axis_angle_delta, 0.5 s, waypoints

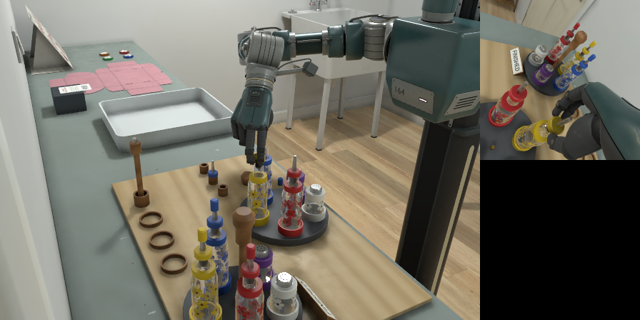R 531 22 198, 0 0 -100, 65 76 0, 25, tips 15 28 124, 24 68 125, 5 68 125, -10 43 56, -22 42 51. Base. Camera 930 747 621, -39 -79 -47, -90 44 0

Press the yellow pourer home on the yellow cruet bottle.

position: 0.2 0.1 0.8; rotation: -0.39 0.92 0.10 0.1; gripper: 2.5; thumb: 0.0 0.0 0.0; index: 0.0 -0.1 0.0; middle: 0.0 0.0 0.0; ring: 0.0 0.0 0.0; little: 0.1 -0.1 0.1
